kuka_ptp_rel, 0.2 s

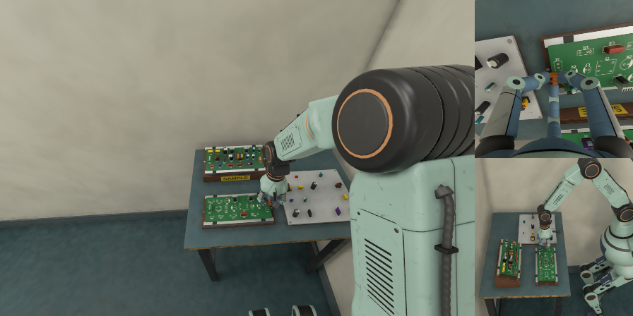R joints -7 25 112 -1 36 -44, 418 54 52, -4 0 -100, 62 79 -2, 11, tips 0 -14 146, 12 7 146, -10 6 146. Torso joints 231. Base. Camera 54 204 685, 68 -5 -73, -7 -100 0

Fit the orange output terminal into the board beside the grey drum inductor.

PTP_REL {A1 -0.94, A2 -0.18, A3 1.88, A4 0.10, A5 -1.62, A6 -5.07}
GRIP(0.0)
SET_index({index_x 1.1, index_y 1.4, index_z 1.7})
SET_middle({middle_x -2.4, middle_y 0.7, middle_z 1.7})
